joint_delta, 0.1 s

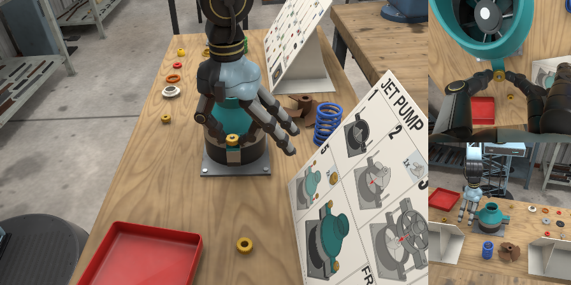R joints 29 50 27 80 -25 56 26, 829 -173 121, 0 0 -100, 93 -38 0, 21, tips 0 -24 175, 30 118 163, 0 20 177, -30 117 163. Torso joints 472. Base. Camera 775 -712 536, 2 78 -62, 99 -10 -9

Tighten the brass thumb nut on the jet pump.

R465489440498555492695485t500511496i500492506m500485495r500492505 B500500500
